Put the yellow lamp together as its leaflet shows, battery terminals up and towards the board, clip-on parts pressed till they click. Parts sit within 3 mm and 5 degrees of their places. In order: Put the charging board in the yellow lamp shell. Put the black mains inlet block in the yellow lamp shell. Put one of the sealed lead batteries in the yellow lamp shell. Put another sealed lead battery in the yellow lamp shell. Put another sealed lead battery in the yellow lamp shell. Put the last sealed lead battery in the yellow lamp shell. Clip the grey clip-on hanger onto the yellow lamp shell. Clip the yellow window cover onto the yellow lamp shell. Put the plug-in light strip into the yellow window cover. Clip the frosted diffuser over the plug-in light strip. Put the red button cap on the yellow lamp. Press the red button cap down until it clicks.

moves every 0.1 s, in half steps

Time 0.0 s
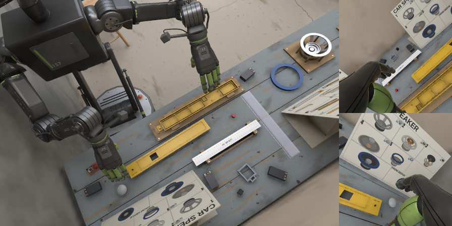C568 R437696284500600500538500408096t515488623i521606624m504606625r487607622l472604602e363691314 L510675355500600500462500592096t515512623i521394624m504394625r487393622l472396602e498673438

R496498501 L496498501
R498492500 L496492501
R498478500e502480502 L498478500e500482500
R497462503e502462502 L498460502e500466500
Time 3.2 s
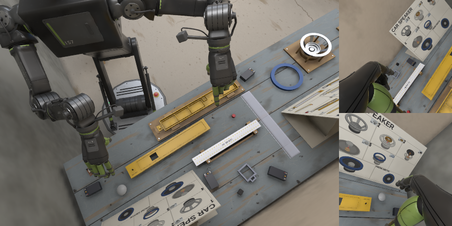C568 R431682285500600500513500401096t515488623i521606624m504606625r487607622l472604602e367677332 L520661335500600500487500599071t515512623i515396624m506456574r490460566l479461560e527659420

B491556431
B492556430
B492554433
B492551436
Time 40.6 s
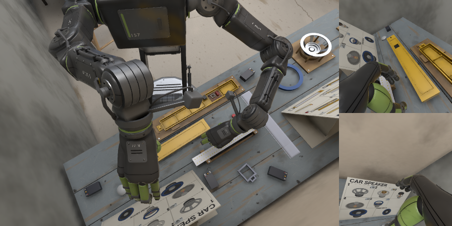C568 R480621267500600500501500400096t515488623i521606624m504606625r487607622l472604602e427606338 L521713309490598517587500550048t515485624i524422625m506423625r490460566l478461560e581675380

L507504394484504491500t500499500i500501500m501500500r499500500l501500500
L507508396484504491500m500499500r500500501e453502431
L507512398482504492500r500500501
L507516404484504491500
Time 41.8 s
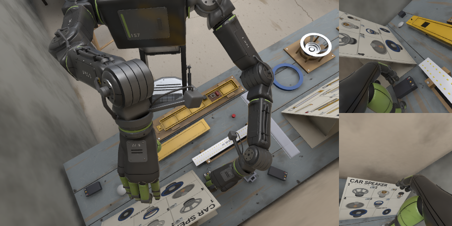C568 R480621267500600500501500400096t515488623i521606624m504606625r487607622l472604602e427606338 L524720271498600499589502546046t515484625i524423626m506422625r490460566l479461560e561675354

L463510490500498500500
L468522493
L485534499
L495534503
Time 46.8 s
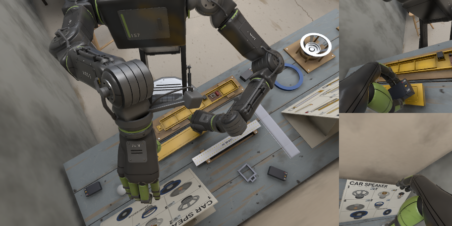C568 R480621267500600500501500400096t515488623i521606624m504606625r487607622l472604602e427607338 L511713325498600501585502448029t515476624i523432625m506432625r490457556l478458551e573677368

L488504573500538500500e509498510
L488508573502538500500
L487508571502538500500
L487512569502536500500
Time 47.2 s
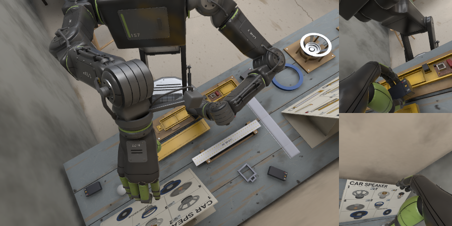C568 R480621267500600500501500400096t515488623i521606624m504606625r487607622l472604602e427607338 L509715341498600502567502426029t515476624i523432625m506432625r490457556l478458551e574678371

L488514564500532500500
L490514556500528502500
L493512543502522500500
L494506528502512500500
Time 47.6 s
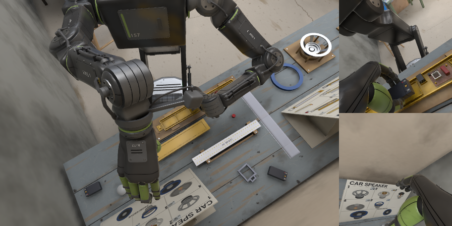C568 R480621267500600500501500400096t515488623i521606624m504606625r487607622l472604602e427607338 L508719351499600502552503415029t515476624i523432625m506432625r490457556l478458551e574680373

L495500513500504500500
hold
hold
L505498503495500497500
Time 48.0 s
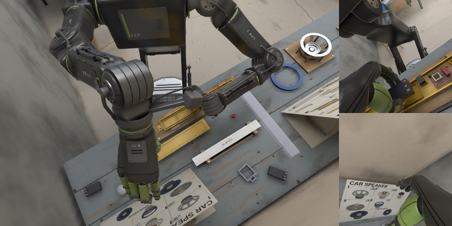C568 R480621267500600500501500400096t515488623i521606624m504606625r487607622l472604602e427607338 L508719352499600502551502414029t515476624i523432625m506432625r490457556l478458551e574680373

L507500505488502492500
L505504505488502492500
L503510503490500492500
L499516506488500492500
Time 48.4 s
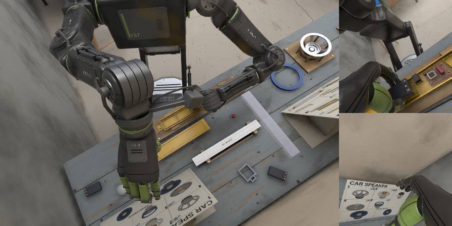C568 R480621267500600500501500400096t515488623i521606624m504606625r487607622l472604602e427607338 L509721352504600493551492414029t515476624i523432625m506432625r490457556l478458551e575680374

L497520507486500491500
L497516505
L496510501
L496506501
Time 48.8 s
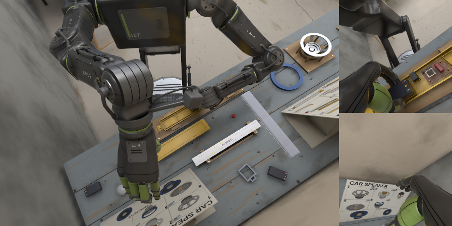C568 R480621267500600500501500400096t515488623i521606624m504606625r487607622l472604602e427607338 L509724352508599488550486415029t515476624i523432625m506432625r490457556l478458551e575681375

L496504501
L497502505
L497500507
L497500507500500502500
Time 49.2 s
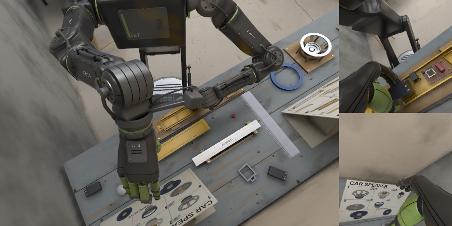C568 R480621267500600500501500400096t515488623i521606624m504606625r487607622l472604602e427607338 L509725353507599488550486415029t515476624i523432625m506432625r490457556l478458551e575681375

L497500505505500503500
L498500500512500506500
L501500496517500511500
L503502495517500511500
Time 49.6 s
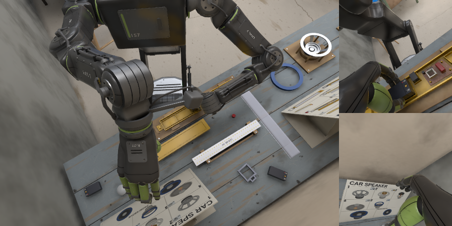C568 R480621267500600500501500400096t515488623i521606624m504606625r487607622l472604602e427607338 L509726353501600498551497414029t515476624i523432625m506432625r490457556l478458551e575681375

L501502496514500509500
L500504498
L500506500
hold
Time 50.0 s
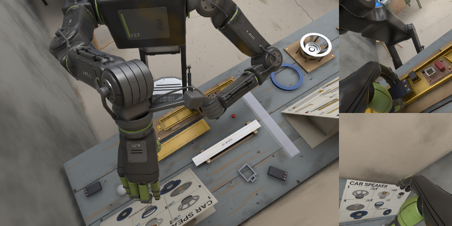C568 R480621267500600500501500400096t515488623i521606624m504606625r487607622l472604602e427607338 L509727352498600502551503414029t515476624i523432625m506432625r490457556l478458551e574682375

hold
Lt502472491
hold
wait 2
L500500500502500500500t501478494i499512497m500510497
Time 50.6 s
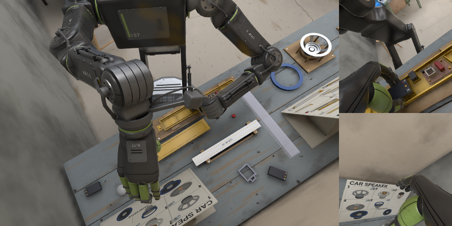C568 R480621267500600500501500400096t515488623i521606624m504606625r487607622l472604602e427607338 L509727352498600502551503414029t515476624i523432625m506432625r490457556l478458551e574682375

Lt500493499i500504499m500503499
L498500502t500501500i500499500m500499500
L498500502t500503500i500497500m500497500
Lt500505500i500495500m500496500
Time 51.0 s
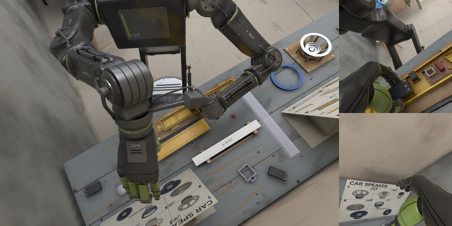C568 R480621267500600500501500400096t515488623i521606624m504606625r487607622l472604602e427607338 L509727352498600503551503414034t515477624i523429626m506428626r490457556l478458551e574682375

Lt500506500i500495500m500495500r500502504l501502503
Lr500501503l500501503
Li500499500m500499500r500502506l501502505
L498496502t500500501r500501504l500501503
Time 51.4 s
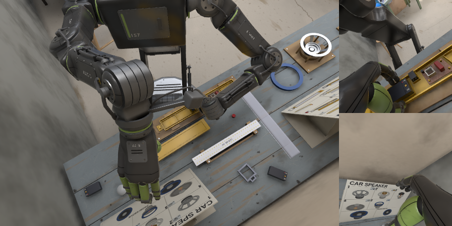C568 R480621267500600500501500400096t515488623i521606624m504606625r487607622l472604602e427607338 L509727352498600503551503414043t515483624i524425626m506425626r490459561l478460555e574682375

L498490502r500500504
L498480500t500499500r500500502l500500502
L498470500r500500502
L500462500t500502500i500498500m500497500r500500502
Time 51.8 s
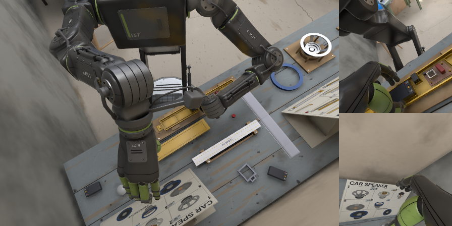C568 R480621267500600500501500400096t515488623i521606624m504606625r487607622l472604602e427607338 L509723352499600503551503414042t515482624i523425626m506425626r490459564l478460558e575681375

L508468492500492500500r500500502l501500502
L518478481500484500500t500502500r500501501
L529484473500476500500r500501501
L535482465500470500500
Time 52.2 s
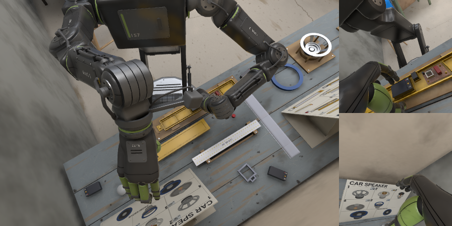C568 R480621267500600500501500400096t515488623i521606624m504606625r487607622l472604602e427607338 L514718347498600503562503422047t515484625i524423626m506422626r490460566l479461559e578678376

L541482462500466498500
L544484459500464498500
L544486459498464500500
L542488460498464500500
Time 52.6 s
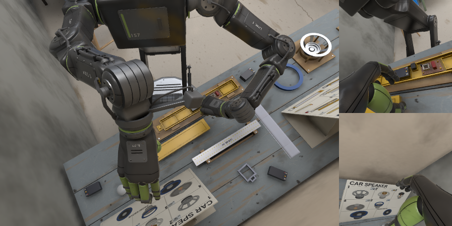C568 R480621267500600500501500400096t515488623i521606624m504606625r487607622l472604602e427607338 L524715338497600502581503441047t515484624i524423626m506422626r490460566l479461560e582673380

L542490460500462498500
L542492460500462498500
L542492460498464500500
L542494460498464500500
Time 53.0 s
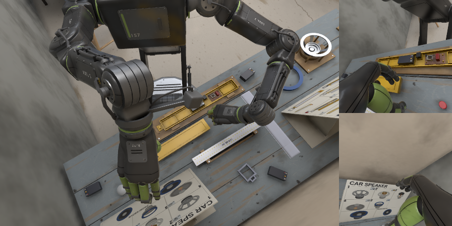C568 R480621267500600500501500400096t515488623i521606624m504606625r487607622l472604602e427607338 L533714328497600501594503466047t515484624i524423626m506422626r490460566l479461560e585669383

L543496462500464498500
L543496462500464498500
L542496460500462498500
L540498460498462500500
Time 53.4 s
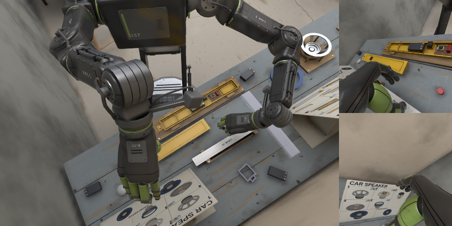C568 R480621267500600500501500400096t515488623i521606624m504606625r487607622l472604602e427607338 L543713319497600501600503493047t515484624i524423626m506422626r490460566l479461560e587667385

L541498462498464500500
L543498462500464498500
L542498460500464498500
L542500460498464498500
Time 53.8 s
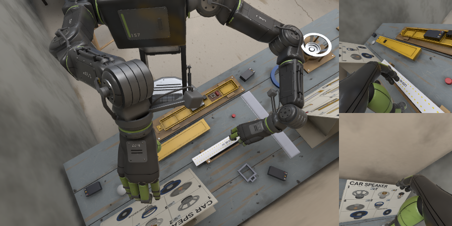C568 R480621267500600500501500400096t515488623i521606624m504606625r487607622l472604602e427607338 L551714311497600500599503517047t515484624i524423626m506422626r490460566l479461560e587667385

L541502462498462498500e501494496
L541502462500462498500e501494494
L543502462500464498500
L542504460500464498500
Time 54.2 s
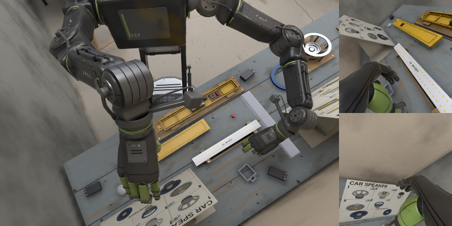C568 R480621267500600500501500400096t515488623i521606624m504606625r487607622l472604602e427607338 L562715301498600500588502547047t515484624i524423626m506422626r490460566l479461560e587666384

L542504460498464498500
L540506460498464498500
L540506460500462500500
L542506460500462498500
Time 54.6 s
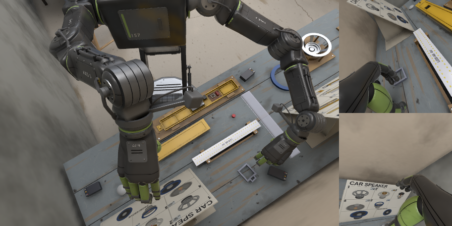C568 R480621267500600500501500400096t515488623i521606624m504606625r487607622l472604602e427607338 L571717291498600499572502570047t515484624i524423626m506422626r490460566l479461560e586667381

L543510462500464498500
L540510460500464498500
L537512463500468498500
L534510468498472498500
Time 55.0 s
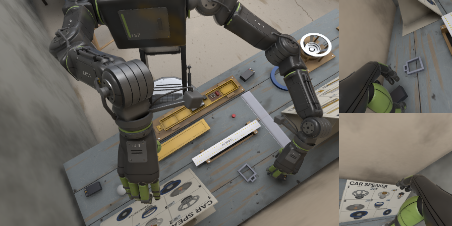C568 R480621267500600500501500400096t515488623i521606624m504606625r487607622l472604602e427607338 L580720282498600499552502585047t515484624i524423626m506422626r490460566l479461560e583668376

L527510475498476498500
L518506481500482498500
L508502492500492498500
hold
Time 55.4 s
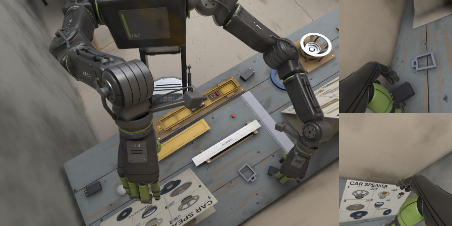C568 R480621267500600500501500400096t515488623i521606624m504606625r487607622l472604602e427607338 L584722279499600498543502590047t515484624i524423626m506422626r490460566l479461560e581669373

hold
hold
hold
L502500491500498500500
L508506480500496500500
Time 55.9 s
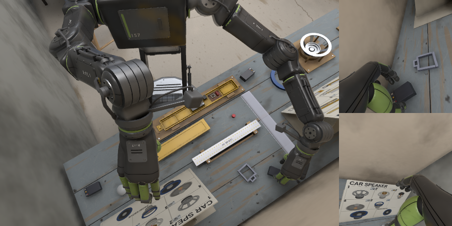C568 R480621267500600500501500400096t515488623i521606624m504606625r487607622l472604602e427607338 L585722277499600498542502591047t515484624i524423626m506422626r490460566l479461560e581669372

L505518485
L499526496
L498526502
L499520504
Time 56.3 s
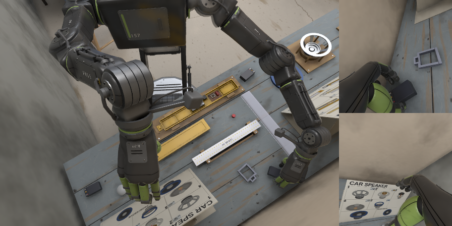C568 R480621267500600500501500400096t515488623i521606624m504606625r487607622l472604602e427607338 L586728275499600498541502591047t515484624i524423626m506422626r490460566l479461560e577671368

L497514503
L497510503
hold
hold
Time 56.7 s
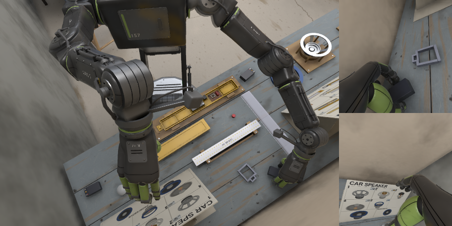C568 R480621267500600500501500400096t515488623i521606624m504606625r487607622l472604602e427607338 L586730275499600498541502591047t515484624i524423626m506422626r490460566l479461560e576672368

hold
Lt500495500i500506500m500505500
hold
Lt500495500i500506500m500505500
Lt500495500i500506500m500505500
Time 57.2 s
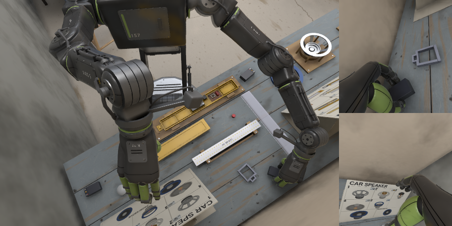C568 R480621267500600500501500400096t515488623i521606624m504606625r487607622l472604602e427607338 L586730276499600498541502591037t515480625i524429626m506427626r490460566l479461560e576672368

Lt500496500i500506500m500505500
Lt500499500i500501500m500505500
Li500503499m500501499
Lt501488497i499507498m500505498r500500499l500500499
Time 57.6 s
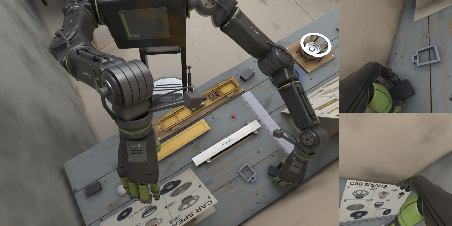C568 R480621267500600500501500400096t515488623i521606624m504606625r487607622l472604602e427607338 L586730275499600498541502591033t515479625i524431626m506431626r490460566l479461560e576672368

Lt502476494i499512497m500509497r500500497l500500497
Lt503469490i498515495m500513495
L497494503i498516495r500500497l501500497
L497490503m499513495r500500497
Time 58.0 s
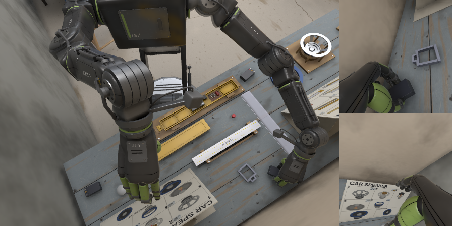C568 R480621267500600500501500400096t515488623i521606624m504606625r487607622l472604602e427607338 L586730276499600498541502591029t515476624i524432625m507432625r490460563l479461556e576672368

L498482502r500500497l501499498
L498472502r500500497l500500498
L497464503
L496458501r500499497l500500498
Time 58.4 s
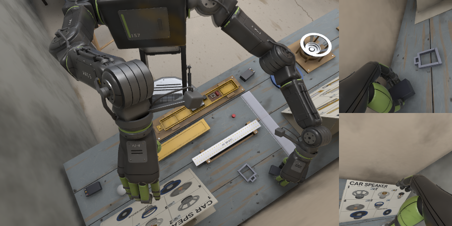C568 R480621267500600500501500400096t515488623i521606624m504606625r487607622l472604602e427607338 L586726276499600498541502591029t515476624i524432625m506432625r490460559l479460554e578670369

L498464502
L497480503
Lr499499499l500499499
hold
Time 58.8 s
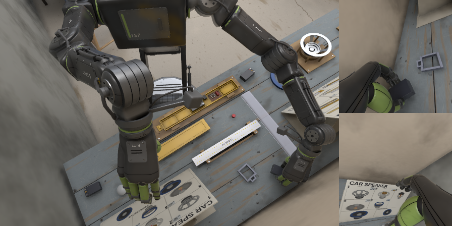C568 R480621267500600500501500400096t515488623i521606624m504606625r487607622l472604602e427607338 L586721275499600498541502591029t515476624i524432625m506432625r490459557l479459552e579669369

hold
L480488511500496500500r500499499l500499499
L459478520500492500500e522492534
L442470532500490498500
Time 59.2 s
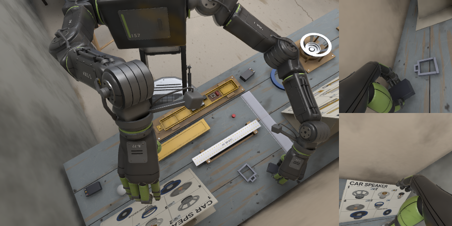C568 R480621267500600500501500400096t515488623i521606624m504606625r487607622l472604602e427607338 L580719278499600498538502593029t515476624i524432625m506432625r490458556l478458551e582668373

L426468537498486500500
L415468542498482500500
L410468545500478500500
L406472548500476502500
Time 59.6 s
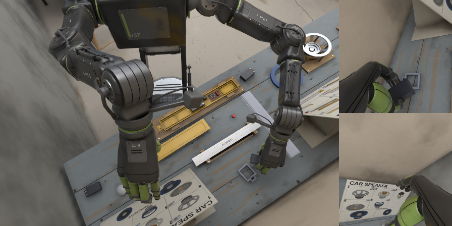C568 R480621267500600500501500400096t515488623i521606624m504606625r487607622l472604602e427607338 L562713287500600498524502597029t515476624i524432625m506432625r490458556l478458551e588664384

L407476550500474502500
L407480552500474502500
L407484552500472500500
L408486554500472500500
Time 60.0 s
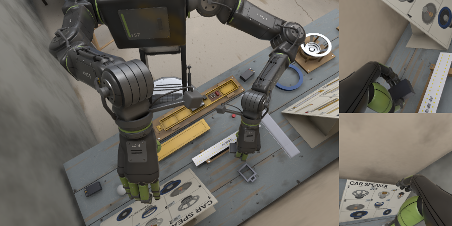C568 R480621267500600500501500400096t515488623i521606624m504606625r487607622l472604602e427607338 L543709298501600497505503600029t515476624i524432625m506432625r490458556l478458551e589665387

L410490553500472500500
L412496555502472500500
L413500559502470502500
L414502563500470500500
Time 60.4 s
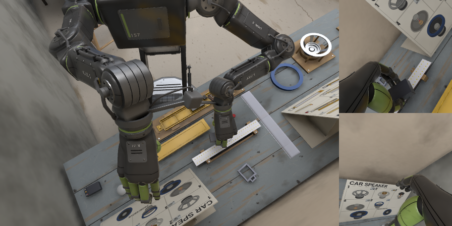C568 R480621267500600500501500400096t515488623i521606624m504606625r487607622l472604602e427607338 L525709311500600497483503598029t515476624i524432625m506432625r490458556l478458551e583674381

L416506564500472500500
L419510566502472500500e435558457
L423514567502474500500
L440512553502480498500
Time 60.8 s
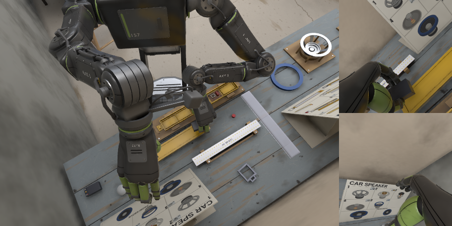C568 R480621267500600500501500400096t515488623i521606624m504606625r487607622l472604602e427606338 L509711324500600497463503593029t515476624i524432625m506432625r490458556l478458551e569687373

L456512539502488498500e469502462
L462510533502492500500e497442431
L470508531502492500500e502406411
L473510533502490500500e487398407
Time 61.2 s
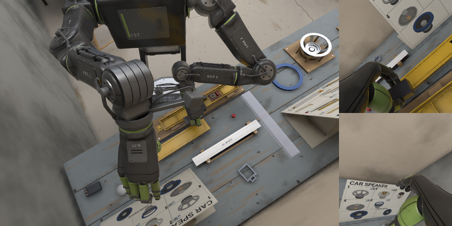C568 R480622267500600500501500400096t515488623i521606624m504606625r487607622l472604602e427607338 L501714331501600497457503590029t515476624i524432625m506432625r490458556l478458551e565679361

L465514543502486500500e457398401
L460516550502486500500e429408405
L466516547502488500500e426434429
L474514539502492500500e438462455
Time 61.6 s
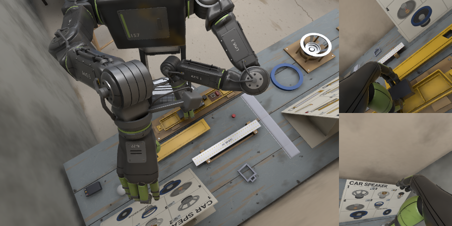C568 R480622267500600500501500400096t515488623i521606624m504606625r487607622l472604602e427607338 L494718341501600498449503586029t515476624i524432625m506432625r490458556l478458551e553661342

L485506522e466482479
L494500510e488490492
Le498494498
hold
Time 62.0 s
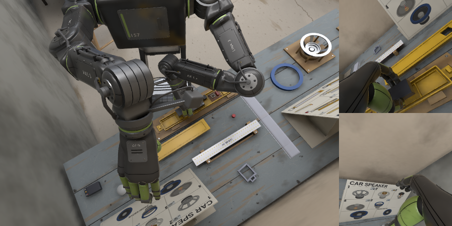C568 R480621267500600500501500400096t515488623i521606624m504606625r487607622l472604602e427606338 L493719342501600498448502585029t515476624i524432625m506432625r490458556l478458551e548658339

hold
L496498499505500503500e508488500
L493500497510500510500e516470500
L496504499513500511500
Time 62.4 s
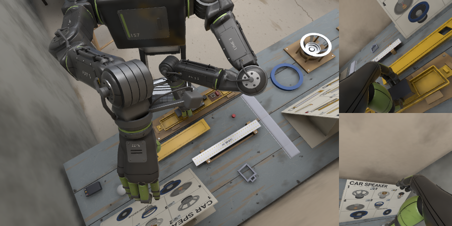C568 R480621267500600500501500400096t515488623i521606624m504606625r487607622l472604602e427607338 L492719342497600503448496585029t515476624i524432625m506432625r490458556l478458551e549656339

L498508500510500510500
L500516500512500509500
L504520499514500507500
L504518501510500506500
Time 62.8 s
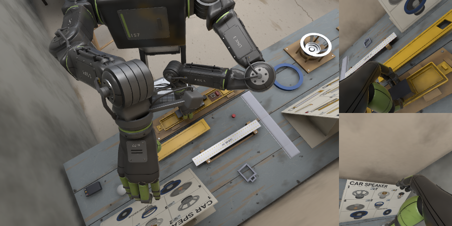C568 R480621267500600500501500400096t515488623i521606624m504606625r487607622l472604602e427606338 L493723342491599513449484584029t515476624i524432625m506432625r490458556l478458551e555655342

L503512503
L501506506
L501504504
L498502500e498496498
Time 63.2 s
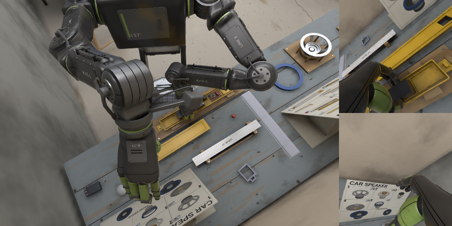C568 R480621267500600500501500400096t515488623i521606624m504606625r487607622l472604602e427606338 L493725342490599513449483584029t515476624i524432625m506432625r490458556l478458551e557656343

L497500497e493494497
L497498497498500498500
L500500500493500495500
L498500502488500492500
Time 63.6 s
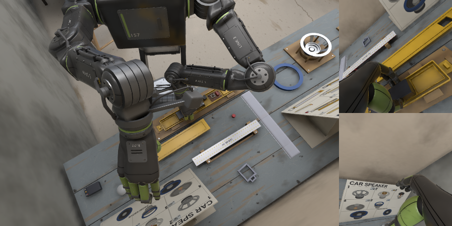C568 R480621267500600500501500400096t515488623i521606624m504606625r487607622l472604602e427606338 L493726342492599510449487585029t515476624i524432625m506432625r490458556l478458551e556656342

L495500507483500489500
L494502510483500489500
L494504510486500491500
L495504507490500494500
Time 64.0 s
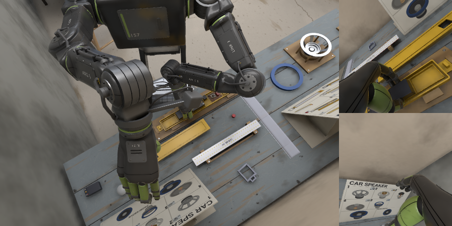C568 R480621267500600500501500400096t515488623i521606624m504606625r487607622l472604602e427606338 L493727342499600499448500585029t515476624i524432625m506432625r490458556l478458551e549660340

L497504505
L497504505
hold
L498502502
hold
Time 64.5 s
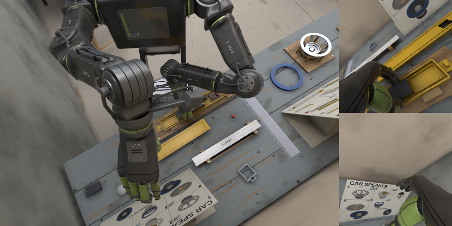C568 R480621267500600500501500400096t515488623i521606624m504606625r487607622l472604602e427606338 L493727343499600498448501585029t515476624i524432625m506432625r490458556l478458551e548661340

hold
L498500502
L498498502t503477493i498513496m500511496r500499500
Lt501491498i499505499m500504499
Lt500501500i500499500m500499500r500501500
Lt500503500i500497500m500497500r500501500
Lt500504500i500495500m500495500
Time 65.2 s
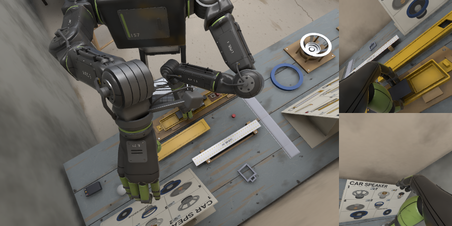C568 R480621267500600500501500400096t515488623i521606624m504606625r487607622l472604602e427606338 L493727343499600498448501585033t515478624i524430626m506430625r490458556l478458551e548661340

Lt500505500i500494500m500494500r500502502l500501501
Lt500503500i500496500m500496500r500501506l501502505
Lt500501500m500499500r500501506l500501504
Ll501502504
